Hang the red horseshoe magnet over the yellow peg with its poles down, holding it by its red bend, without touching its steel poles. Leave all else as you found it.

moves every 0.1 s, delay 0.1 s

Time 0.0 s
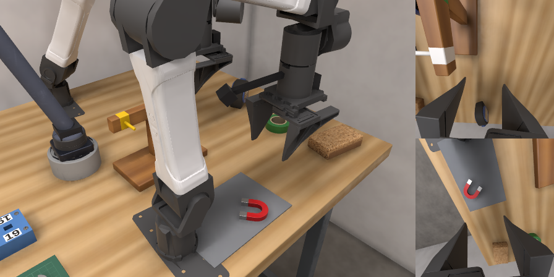C534 R525589377500600501441499580075 L484589436500600499441501580075

hold
R500502498500503501500
R500504495500507503500
R498508489500515506500
R496513484500523509500
R493517480500531512500
R491520479500537514500
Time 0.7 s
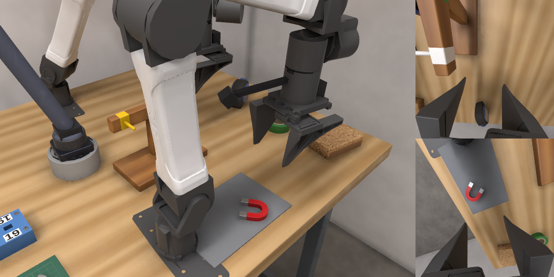C534 R525591374496600500449498586075 L484589436500600499441501580075

R490521482501540514500
R490522486502540514500
R491523490502537512500
R493523493502533510500
R496522497502525507500
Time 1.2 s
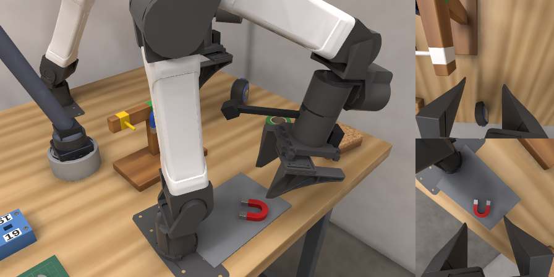C534 R521598365479598504492494600075 L484589436500600499441501580075

R499520500502517504500
R502516503
hold
hold
hold
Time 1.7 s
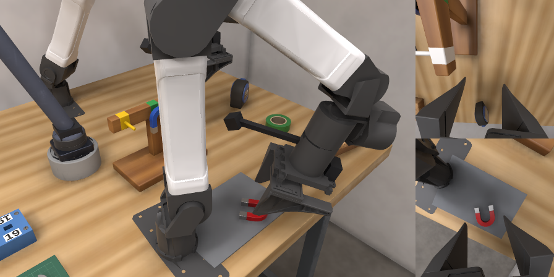C534 R519605363473596510514494599075 L484589436500600499441501581075

hold
hold
hold
R501504501500502502500
R501508501499502505500
R501512501498502509500
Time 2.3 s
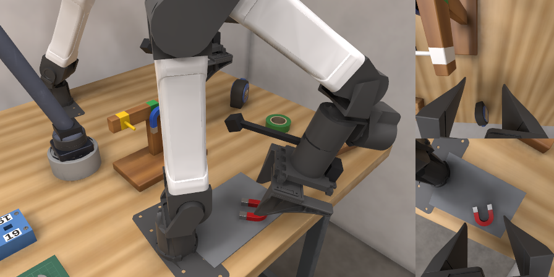C534 R520605363474596510515493599075 L484589436500600499441501581075

R502514502498502511500
R503514502498502511500
R502514501498502511500
R501511501498501509500
R501508501499501507500
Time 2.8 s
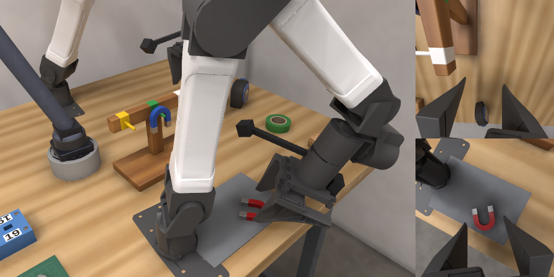C534 R520610363461592508516499599075 L484589436500600499441501581075

R500505501
hold
hold
hold
hold
R500500501500501500460
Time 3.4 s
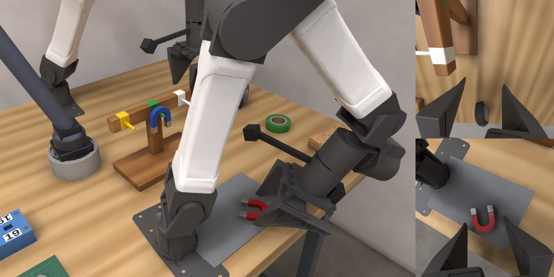C534 R520612363456589507516501599075 L484589436500600499441501580075

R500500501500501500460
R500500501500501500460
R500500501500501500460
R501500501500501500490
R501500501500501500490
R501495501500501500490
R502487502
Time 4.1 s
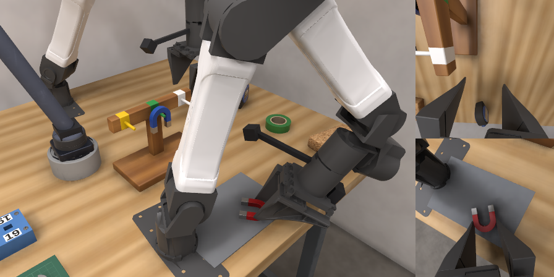C534 R520612363456589506516501599044 L484589436500600499441501580075

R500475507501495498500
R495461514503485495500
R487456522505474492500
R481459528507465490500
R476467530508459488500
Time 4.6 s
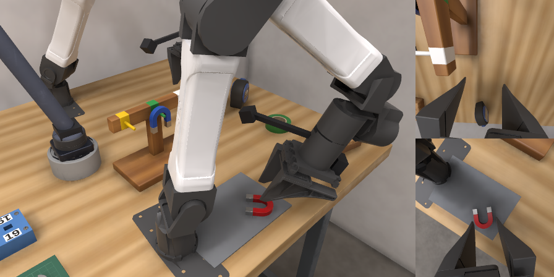C534 R521603369465593504502496600045 L484589436500600499441501581075

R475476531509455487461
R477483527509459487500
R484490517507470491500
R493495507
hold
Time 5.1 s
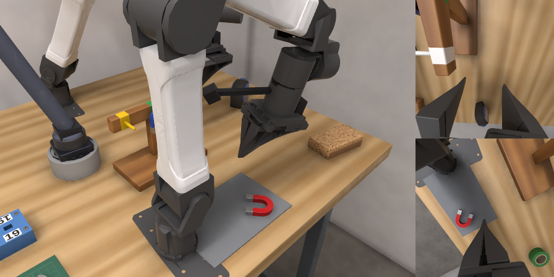C534 R512595380478598501454489588000 L484589436500600499441501580075

hold
R504501497499505501540
R508503494498511502540
R515506487497521503540
R521509482496529505540
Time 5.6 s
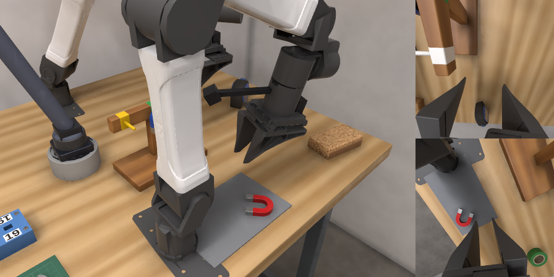C534 R513595379478597501456489589041 L484589436500600499441501581075

R523513476496535505527
R522517473496538506500
R518520475497534505500
R514521481498529504500
R510521489499520502500
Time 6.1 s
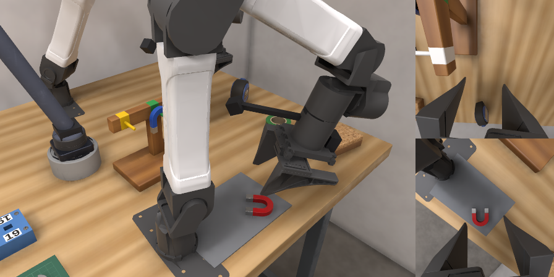C534 R521600369472596506497493600075 L484589436500600499441501580075

R508518496
R506514501
R505509502501503499500
R504505503
hold
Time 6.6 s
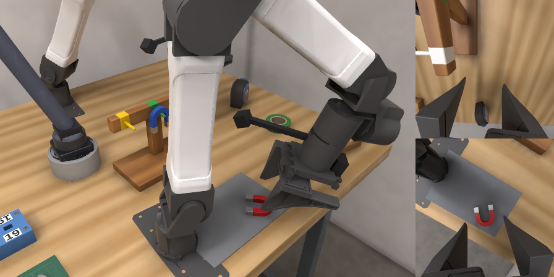C534 R522605366471595508509494599075 L484589436500600499441501581075

hold
hold
R501506501499502503500
R500510501498502507500
R499516501497502511500
R499518502496502512500
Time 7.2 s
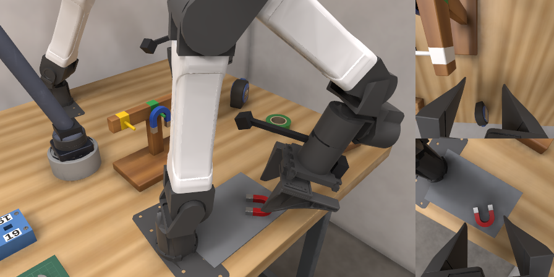C534 R522607366468595508510495599075 L484589436500600499441501580075

R499516502497501511500
R499513502497501509500
hold
hold
hold
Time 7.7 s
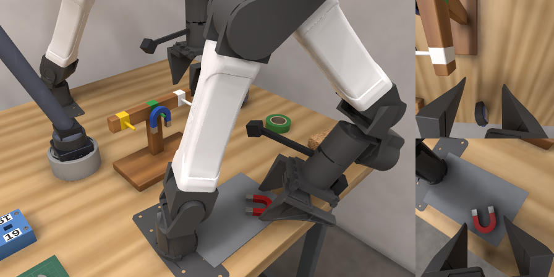C534 R522612366456590504511500599075 L484589436500600499441501580075

R501501501
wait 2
R501501501500501501500
R501502501500501501460
R500502501500501501460
R500501501500500501460
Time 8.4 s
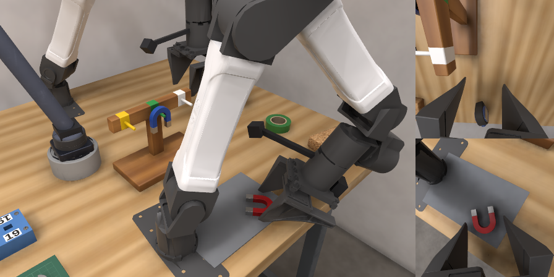C534 R522613366455589504511501599064 L484589436500600499441501580075

R500501500500500500460
R501499500500500500490
R501492501500500500490
R500482503500498499490
R497468509502490496500
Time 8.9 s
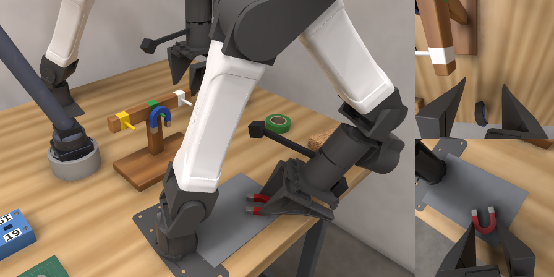C534 R523612367456590505511500599044 L484589436500600499441501580075

R490457516504480493500
R482456523506470491500
R476461527508462489500
R472470529509458488500
R470477530510456487500
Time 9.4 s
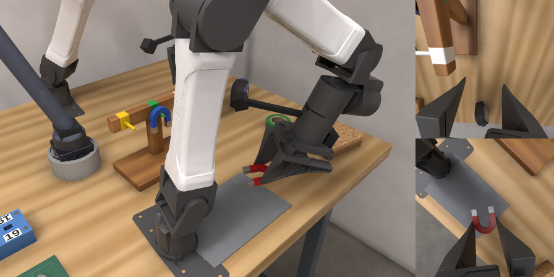C534 R520600376468595501481493598044 L484589436500600499441501581075

R470480529512455487500
R469482528514454486500
R467482525516453486500
R465483522517452486500
R463482516518452487500
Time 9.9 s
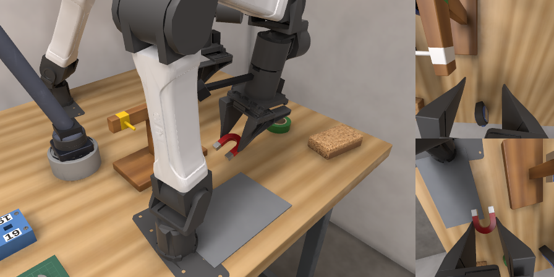C534 R507592387485599504430486570044 L484589436500600499441501580075

R461481510519453488500
R460480502520453489500
R460480496520453491500
R461481490520453492500
R463482486520453492500
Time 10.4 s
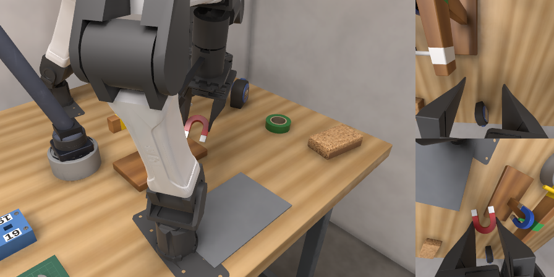C534 R489584390491597524401488510044 L484589436500600499441501580075

R465485482521454493500
R467487479521454494500
R470491479520456495500
R471493481519457496500
R473496486517462496500
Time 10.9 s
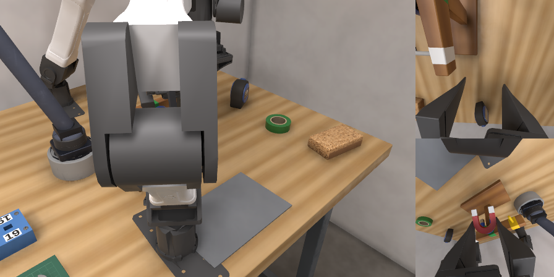C534 R476579382479588542411500455044 L484589436500600499441501580075

R474498493516468497500
R477501502512478498500
R481502511509488499500
hold
hold
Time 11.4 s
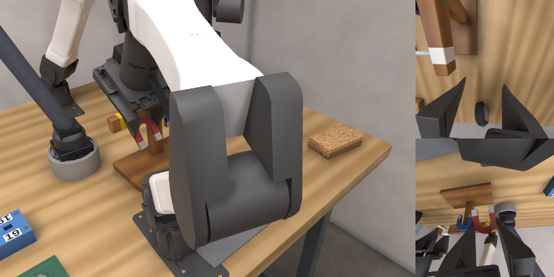C534 R468579379468584543429508430044 L484589436500600499441501581075

R496497511504501501500
hold
hold
hold
hold
R496500506499500499500
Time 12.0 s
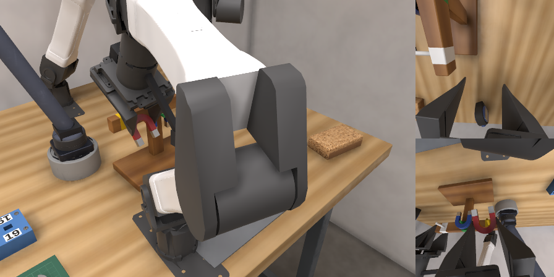C534 R467579381467583544429510430044 L484589436500600499441501580075

R494502509495499497500
R490504513491498495500
R488506516488497494500
R486507517488497494500
R487508516488497494500
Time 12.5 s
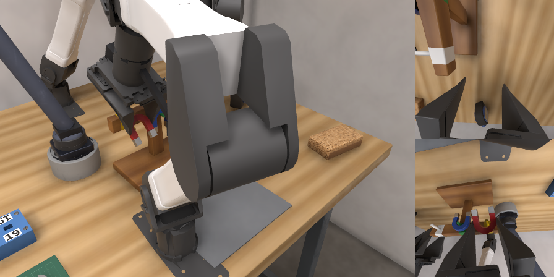C534 R465581384471589534432506427044 L484589436500600499441501580075

R489508513490498495500
R491509510492499496500
R494509507493499497500
R496508505495499497500
R497507503
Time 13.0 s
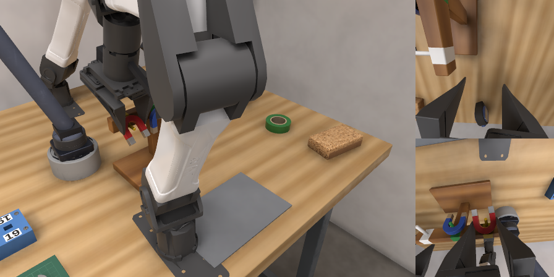C534 R461585388476595521434500425044 L484589436500600499441501580075

R498504503
hold
R499502502500500500500
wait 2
R498503502499500500500
R497504501499499499515
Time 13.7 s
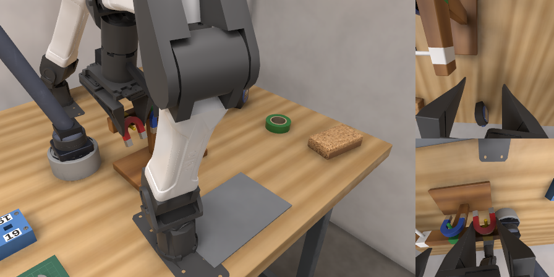C534 R461585388478596519434500425044 L484589436500600499441501580075

hold
hold
R497503503
R497502503
R498499503503500503500
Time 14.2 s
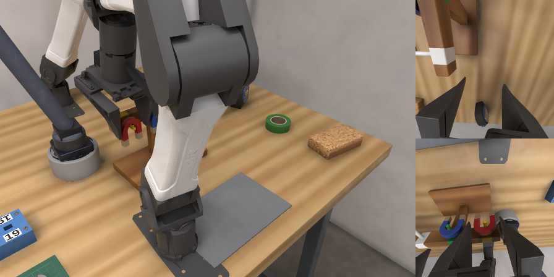C534 R461586387479596518435500424059 L484589436500600499441501580075

R500495501505501504500
R502488499510501507500
R504481496514501509500
R507475493518501510500
R508472491520502511500
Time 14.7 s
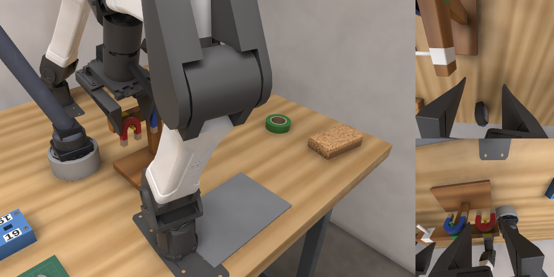C534 R462581386472591530433504426059 L484589436500600499441501580075

R509471489522502511500
R510471488522502511500
R510474488521502510500
R509477488519502509500
R507484490514501507500
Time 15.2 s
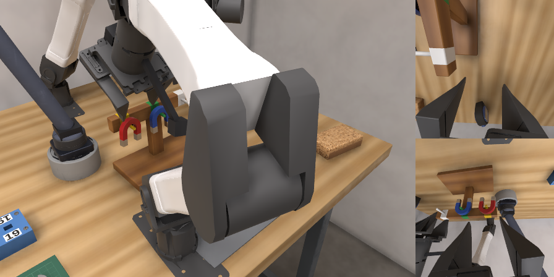C534 R466570382462575555429515431059 L484589436500600499441501580075

R505488493511501505500
hold
hold
hold
hold
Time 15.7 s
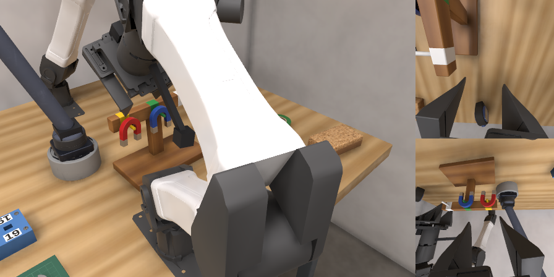C534 R468567380459567562428518433059 L484589436500600499441501580075

hold
hold
hold
hold
hold
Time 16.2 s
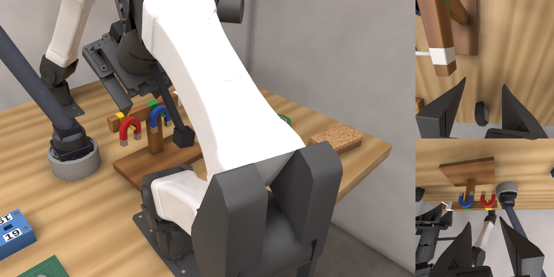C534 R468567380459567562428518433059 L484589436500600499441501580075

hold
hold
